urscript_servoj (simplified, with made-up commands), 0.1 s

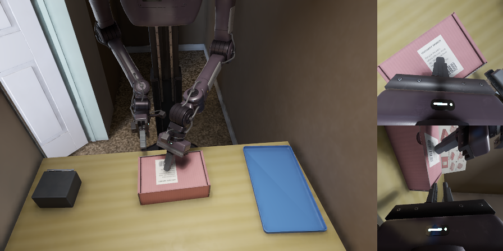R joints -30 4 -28 81 29 26 -82, 374 -110 112, 98 3 -21, 21 1 98, 14. L joints 3 4 -33 80 -11 -52 6, 468 -23 96, 37 -29 -88, -62 -78 0, 0. Torso joints 937. Base. Camera 1013 -12 824, -72 9 -69, 11 99 1
right: servoj([-0.5255, 0.0759, -0.4818, 1.4130, 0.5024, 0.4578, -1.4326])
right: rq_move(223)
left: servoj([0.0439, 0.0624, -0.5688, 1.4044, -0.1898, -0.9070, 0.0968])
left: rq_move(255)
set_torso([0.937])
set_base([0.000, 0.000, 0.0000])

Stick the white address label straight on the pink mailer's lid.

right: servoj([-0.5209, 0.0743, -0.4807, 1.4092, 0.5015, 0.4558, -1.4326])
left: servoj([0.0536, 0.0564, -0.5723, 1.3686, -0.1851, -0.8831, 0.0931])
set_base([0.000, 0.000, -0.0001])
